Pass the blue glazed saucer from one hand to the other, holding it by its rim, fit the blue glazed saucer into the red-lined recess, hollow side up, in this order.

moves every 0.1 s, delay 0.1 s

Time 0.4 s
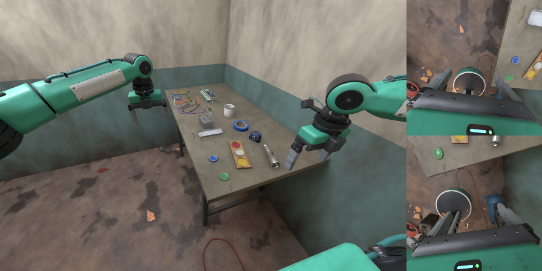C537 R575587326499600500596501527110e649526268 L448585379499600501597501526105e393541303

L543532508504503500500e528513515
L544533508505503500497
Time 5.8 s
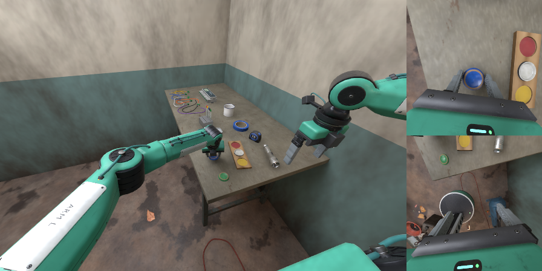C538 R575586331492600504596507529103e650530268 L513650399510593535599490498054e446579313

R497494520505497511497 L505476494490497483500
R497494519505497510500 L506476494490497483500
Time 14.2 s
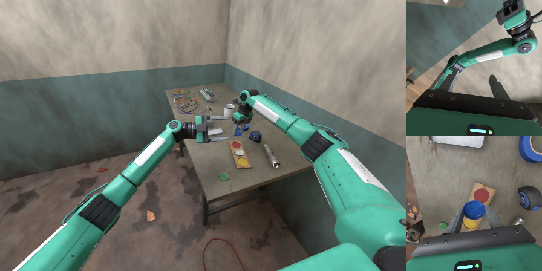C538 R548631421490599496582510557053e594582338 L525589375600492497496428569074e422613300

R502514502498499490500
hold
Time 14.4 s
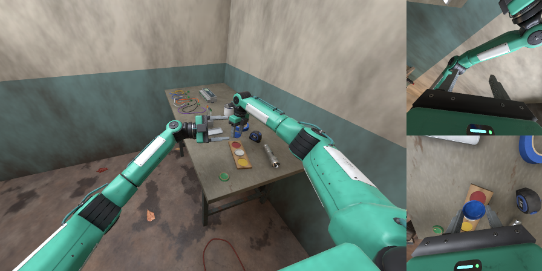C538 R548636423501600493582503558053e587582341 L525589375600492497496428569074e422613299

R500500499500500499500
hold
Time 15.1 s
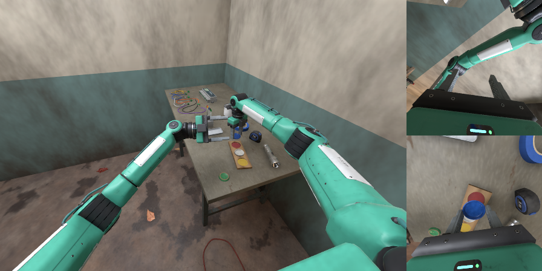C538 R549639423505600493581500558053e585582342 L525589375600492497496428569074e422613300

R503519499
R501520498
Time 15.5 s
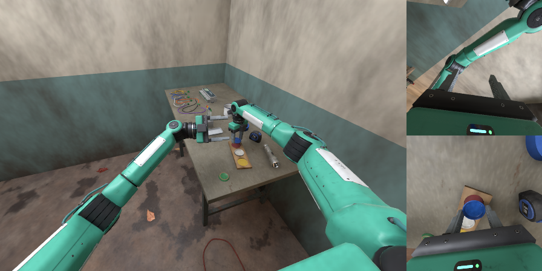C538 R550647423505600492581500558053e584586341 L525589375600492497496428569074e422613300

R499512498
R499506499
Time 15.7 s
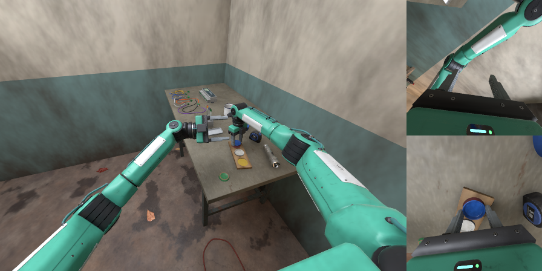C538 R551652423505600492581500558053e583588341 L525589375600492497496428569074e422613300

R499504499
hold
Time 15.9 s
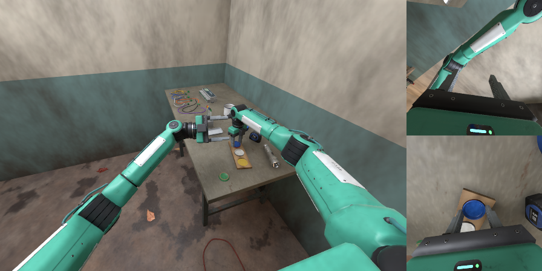C538 R550654423505600493581500558053e583589341 L525589375600492497496428569074e422613300

hold
hold
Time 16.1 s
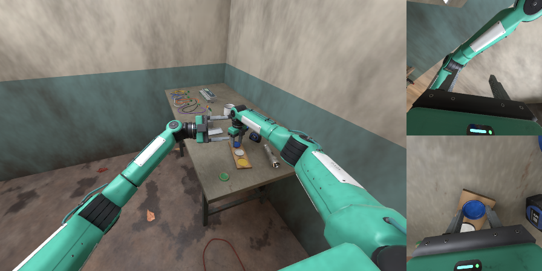C538 R551654423505600493581500558053e582589341 L525589375600492497496428569074e422613300

R500499498500500500510
R500499498500500500508
hold
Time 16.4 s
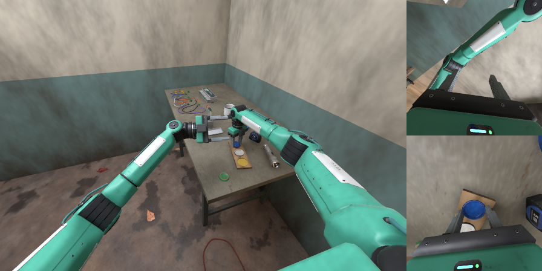C538 R550654423505600492581500558062e582589341 L525589375600492497496428569074e422613300

hold
R500496498
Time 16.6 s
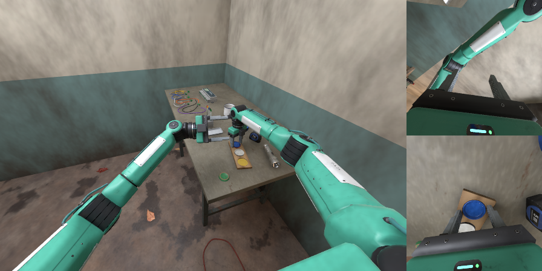C538 R551654423505600493581500558061e582589341 L525589375600492497496428569074e422613300

R500490498
R499479499500500500506
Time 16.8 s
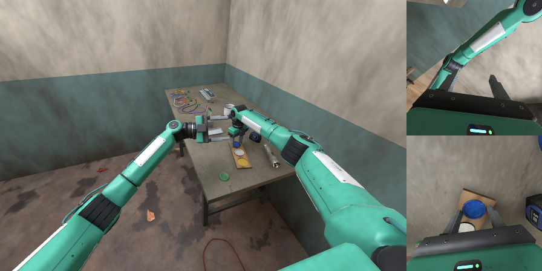C538 R551653423505600492581500558061e583589341 L525589375600492497496428569074e422613300

R499469499e500485504
R498461499500500500506e502480503
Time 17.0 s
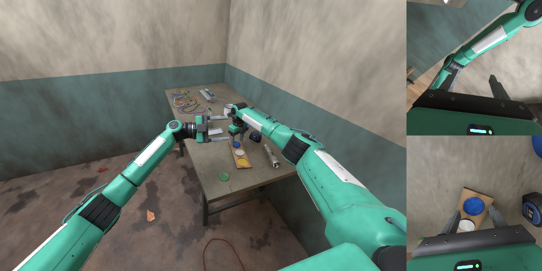C538 R551649423505600492581501558067e583588341 L525589375600492497496428569074e422613299

R498460498
R499462499
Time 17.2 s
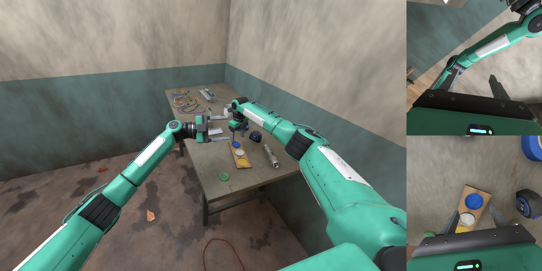C538 R550641423505600493581500558073e585584341 L525589375600492497496428569074e422613300

R499467499
R499476499
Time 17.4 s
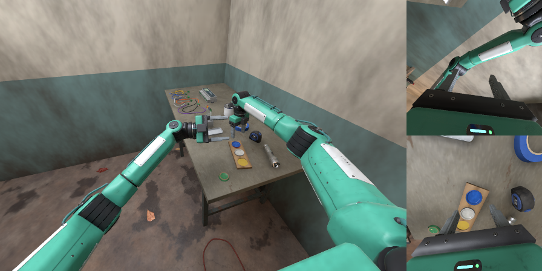C538 R550633424505600492581500558073e586580342 L525589375600492497496428569074e422613300

hold
hold
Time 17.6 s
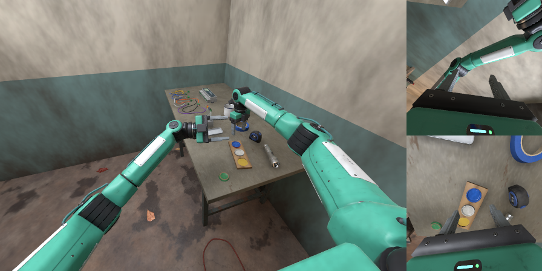C538 R550629424505600492581500558073e586578342 L525589375600492497496428569074e422613300

R499499498
hold
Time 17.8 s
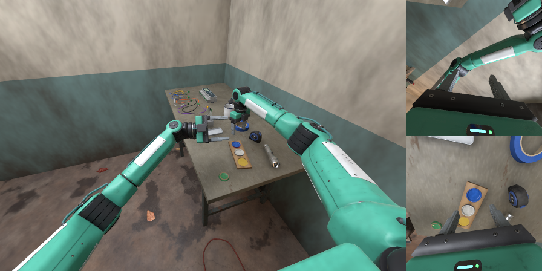C538 R550629424505600492581501558073e586578342 L525589375600492497496428569074e422613300

hold
hold
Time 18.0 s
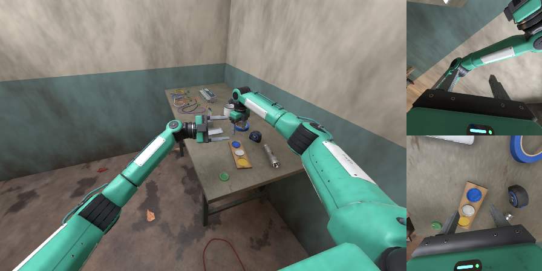C538 R550629424505600492581501558073e586578342 L525589375600492497496428569074e422613300

hold
hold
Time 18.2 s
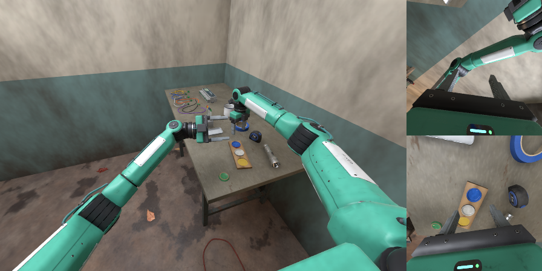C538 R550629424505600492581501558073e586578342 L525589375600492497496428569074e422613300

hold
hold
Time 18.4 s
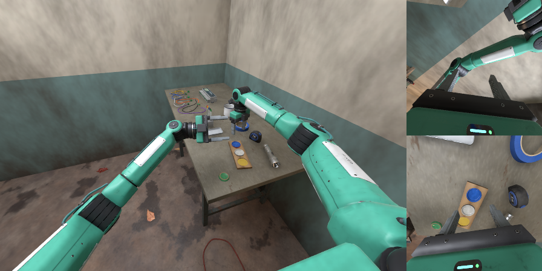C538 R550629424505600492581501558073e586578342 L525589375600492497496428569074e422613300

done
